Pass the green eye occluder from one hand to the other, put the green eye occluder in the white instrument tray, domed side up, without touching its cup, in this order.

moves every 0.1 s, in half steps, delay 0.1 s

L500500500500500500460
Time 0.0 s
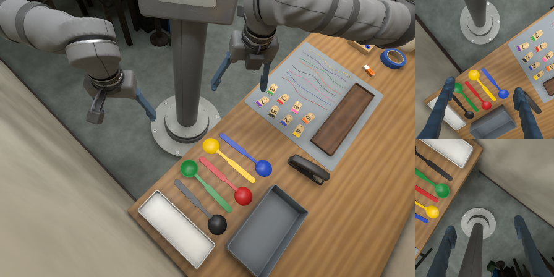C567 R457640326500600500400500495124e381578361 L533625346500600500600500505124e613578360

L495504484500496500460
L484512459498492500460
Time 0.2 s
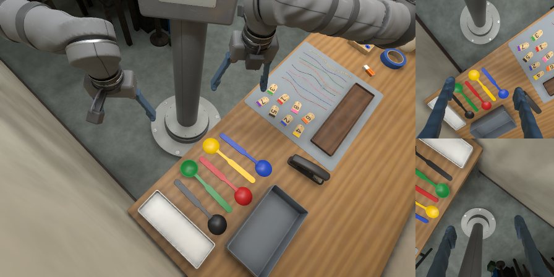C567 R457640326500600500400500495124e381578361 L533625345500600500600500506124e613578360

L471524428498484498500
L463536403496478498460
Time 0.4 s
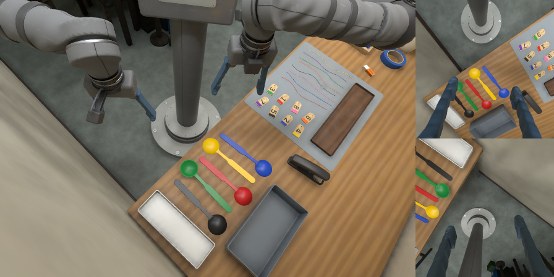C567 R457640326500600500400500495124e381578361 L531626342500600500600500508100e612578359

L457546390496474498460
L455554384494472499460
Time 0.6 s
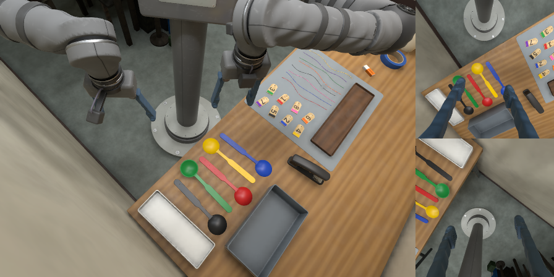C567 R457640326500600500400500495124e381578361 L528629333501600499599500515084e608579356

L455562386492470497460e434534458
L457570390492468497460e432542460
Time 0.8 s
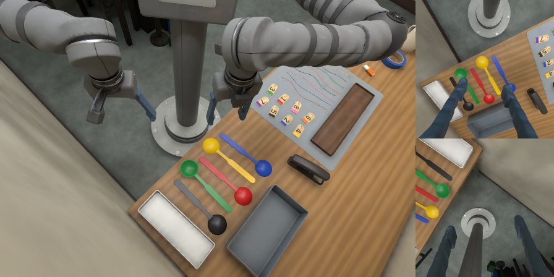C567 R457640326500600500400500495124e381578361 L523635320502600498597499526049e599582350

L460580395492466497481e432550464
L462590401492464499500
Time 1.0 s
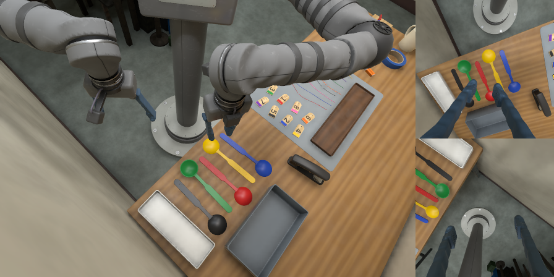C567 R457640326500600500400500495124e381578361 L519642311503600497593498536030e593586347

L466600413490462497500
L471610422490462497500
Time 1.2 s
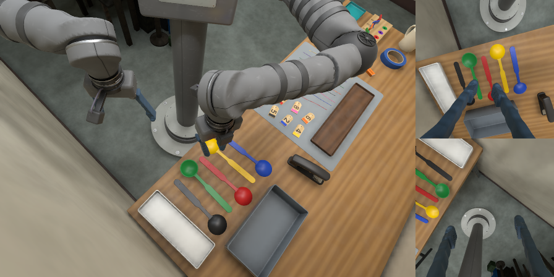C567 R457640326500600500400500495124e381578361 L517648305504600496590498543030e590588346

L476618438490460497500
L483626451490460499500e457584496
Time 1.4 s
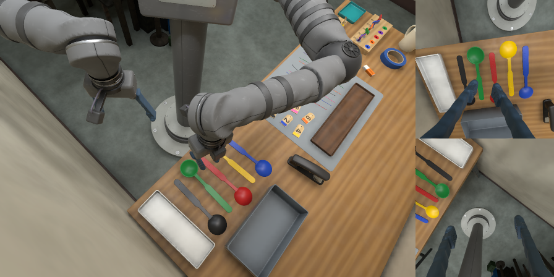C567 R457640326500600500400500495124e381578361 L514658298506600494584498554030e584593343

L489620469492464499500e468582501
L494602482492472499500e476570506
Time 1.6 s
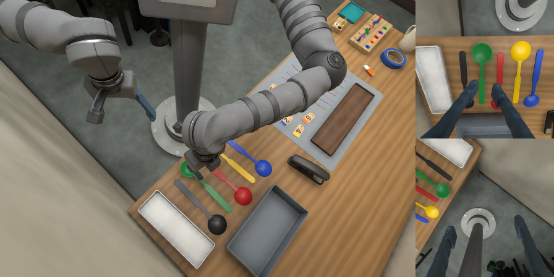C567 R457640326500600500400500495124e381578361 L513671294508599493576499565030e578604343

L497570492494482499500
L500538496
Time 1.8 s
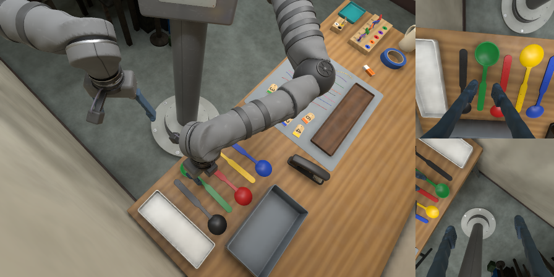C567 R457640326500600500400500495124e381578361 L512677293509599492572499569030e577606343

L500514498498496500500
hold
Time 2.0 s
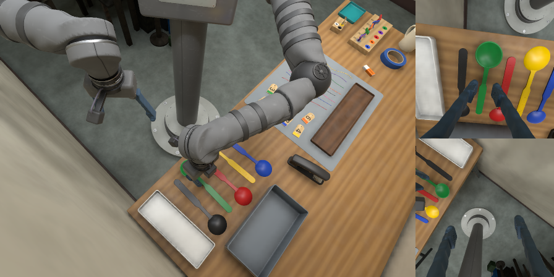C567 R457640326500600500400500495124e381578361 L512680293510599491570499571030e576609343

hold
L500502500
L500514500
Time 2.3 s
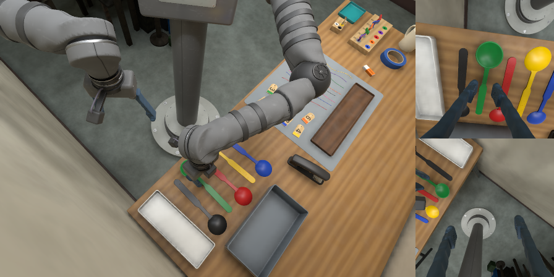C567 R457640326500600500400500495124e381578361 L512680293509599491570500572030e576609343

L502530500
L502544498
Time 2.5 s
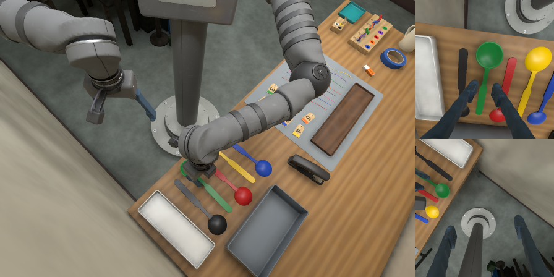C567 R457640326500600500400500495124e381578361 L512681293509599491570500572030e576610343

L502550498
L500546498
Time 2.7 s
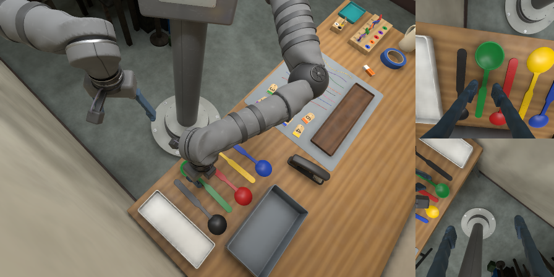C567 R457640326500600500400500495124e381578361 L513684293509599491570500572030e576612344

L500536500
L500526500e500504502
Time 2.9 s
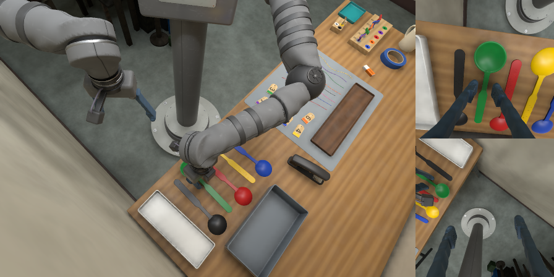C567 R457640326500600500400500495124e381578361 L513689292509599492570499572030e575614344

L500514500e502496498
L500506500e502492498
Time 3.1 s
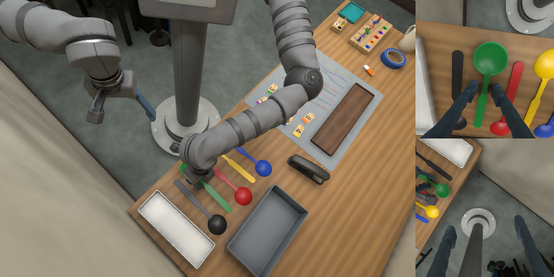C567 R457640326500600500400500495124e381578361 L513692292509599491570500572030e575615344

hold
hold
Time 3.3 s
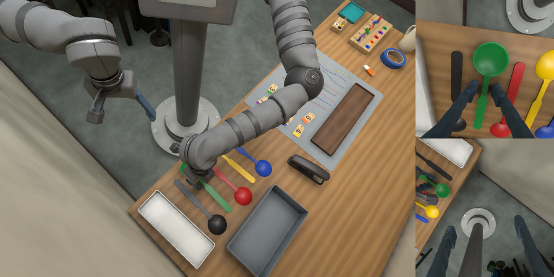C567 R457640326500600500400500495124e381578361 L513692292509599491570500572030e575614344

L500500500500500500470
hold
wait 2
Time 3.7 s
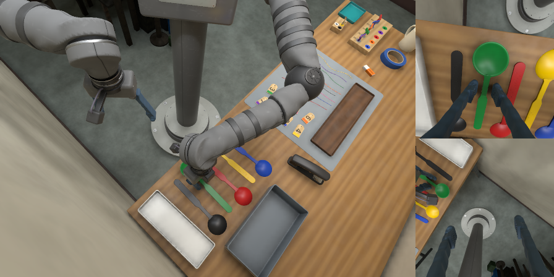C567 R457640326500600500400500495124e381578361 L513692292509599491570500572030e575614344

hold
hold
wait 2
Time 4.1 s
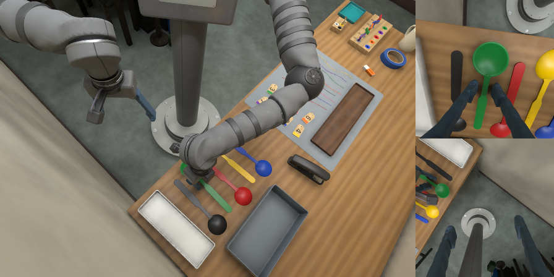C567 R457640326500600500400500495124e381578361 L513692292509599491570500572025e575614344

hold
hold
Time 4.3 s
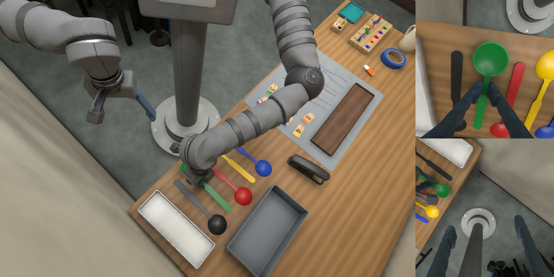C567 R457640326500600500400500495124e381578361 L513692292509599491570500572010e575614344

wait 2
R508498495494496497500 L500490500
R517498490487490491500 L500476500500500502500
R527498483479484486500 L500450500503498508500
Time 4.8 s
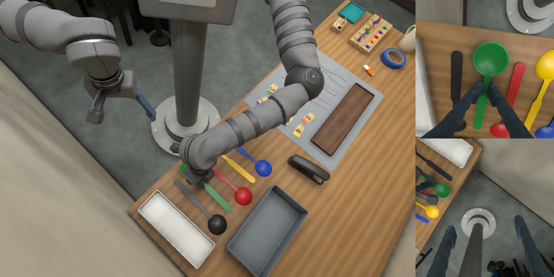C567 R457639325501600498400501494124e380579361 L513691292509599491570500572010e575613344

R532498479474478484500 L498430502507498513500
R536496476470476481500 L496416502514498525500
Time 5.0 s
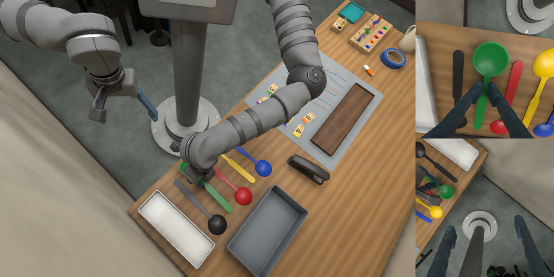C567 R459639324504600494401504490124e380580361 L513689293508599491570501572010e576612344

R536494478468476481500 L496412504519496532500
R536494478468476479500 L496410504522496538500
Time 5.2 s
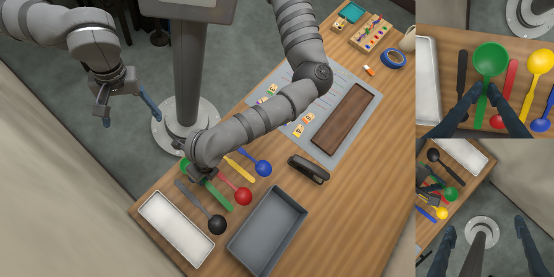C567 R462639322510598486402508482124e378583362 L512681293502600495569502572010e579609344

R536494478468476481500 L495412507522496540500
R536496478470476481500 L495416509524496542500e535500513
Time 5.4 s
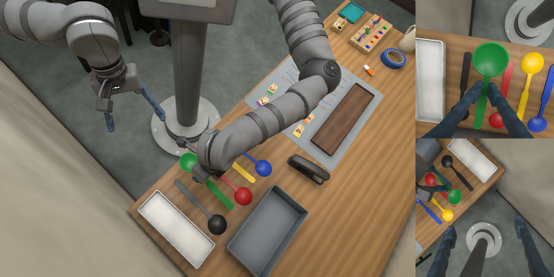C567 R465639320517596477404511474124e376587363 L512674293491600501568506573010e583607345

R534496481470476481460 L495420511524496542500
R535496483468476479460 L497422510524496542500
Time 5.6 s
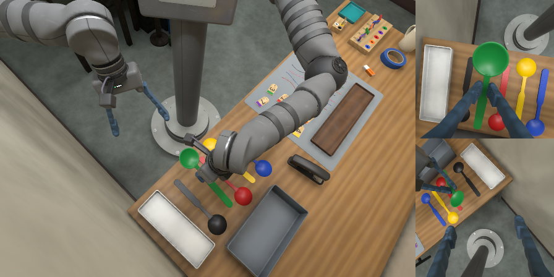C567 R469638318524592470407514466124e375592365 L511666294479597507566509575010e586606346

R533494483468476479460 L495424511522496540500
R533494483468476479500 L495428511522496540500
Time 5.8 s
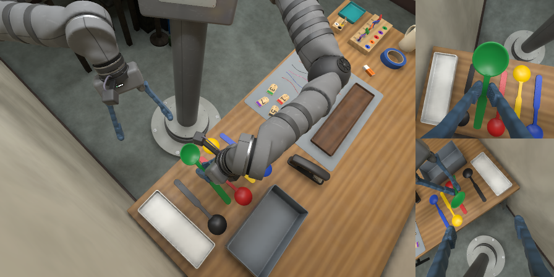C567 R472638317532588464411516458124e373596367 L511659295467593514564512576010e589607347

R533494483468476479500 L495430511524496540500
R531496483468476479460 L497434512524496542500
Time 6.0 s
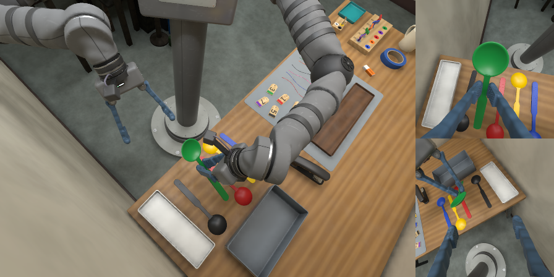C567 R475637315540582459415517450105e371601369 L511653296456588519561514578010e591607348

R531496485468476479460 L495434513524496542500
R531496485470476481500 L495438515522496542500
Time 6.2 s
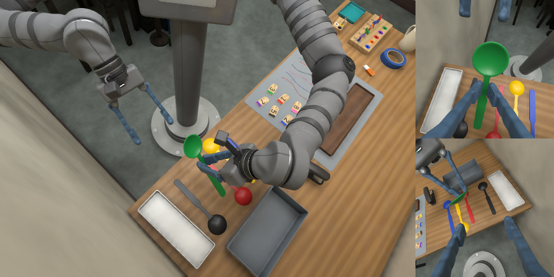C567 R477637314548575455420517442084e369606372 L510647297445580525558516580010e593608349

R529496487470476481500 L497440514522496540500
R529494487468476481500 L497444514522496540500
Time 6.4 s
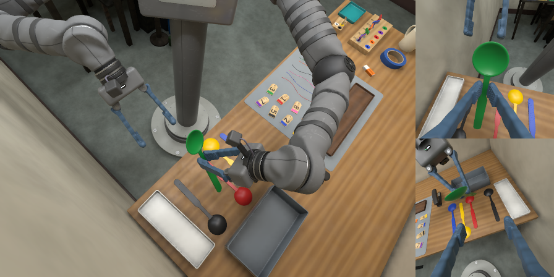C567 R481636312558566452427515434063e368613376 L510640298433568530555518582010e595611350

R527496487468476479500 L497446512524496542500
R527496487468476479500 L497448512524496542500
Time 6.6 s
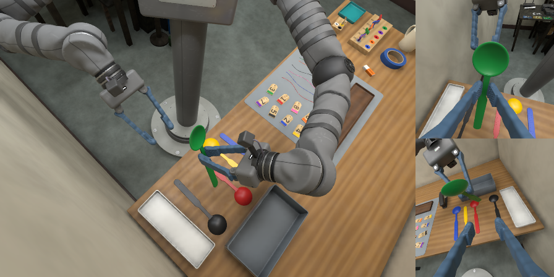C567 R483636311563560451431513429044e367615377 L510636299427560532552519583010e595612351

R527496489468476479500 L497450512524496542500
R527494491468476479500 L499452514522496542500
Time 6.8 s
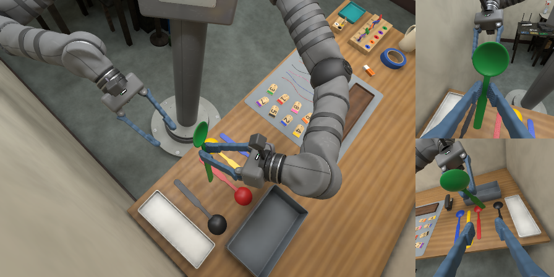C567 R485636310570551450437510423044e366618380 L509631300420548535549519585010e596615352

R525496492468476479500 L499454514522496542500e498554520
R523498492470474481500e501524514 L499456512522496542500
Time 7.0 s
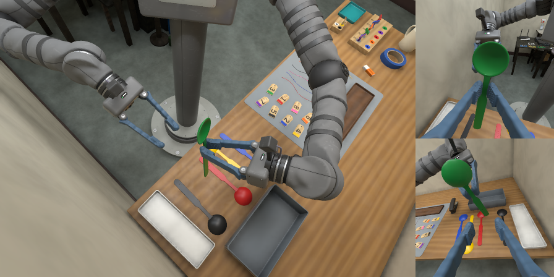C567 R487635310577542451444506417044e366622382 L509627301414535537545519587010e596619354

R524498494470474481500e503518508 L497456512524496542500
R523496492468476479500e511528505 L499458512524496542500
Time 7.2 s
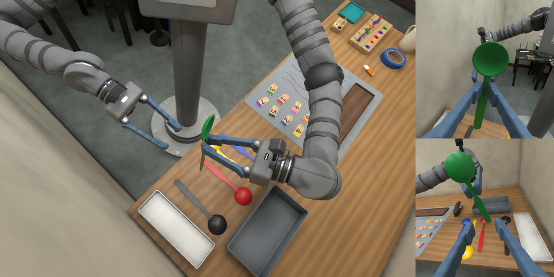C567 R490635309584531455453500412044e366624384 L509622303409518538541518589010e595626356

R521496492468478479500e523552510 L501462510522496540500
R517498492472482483500 L501470508519496534500
